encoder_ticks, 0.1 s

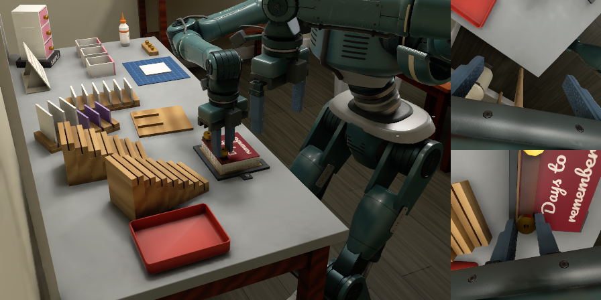R joints 72 24 -79 105 -105 98 162, 409 -52 861, 0 -1 -100, -99 -10 0, 26. L joints 120 39 -105 104 -67 89 -16, 432 158 1041, 0 1 -100, -98 -22 -1, 110. Torso joints 349. Base. Camera 1005 795 1464, -50 -70 -51, -82 58 0
2865,2321,1149,3238,849,3162,3893,26,3415,2495,850,3229,1285,3064,1862,110,349,0,0,2048

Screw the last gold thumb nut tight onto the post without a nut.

2875,2323,1135,3237,854,3150,3724,38,3415,2495,850,3229,1285,3064,1862,110,349,0,0,2048
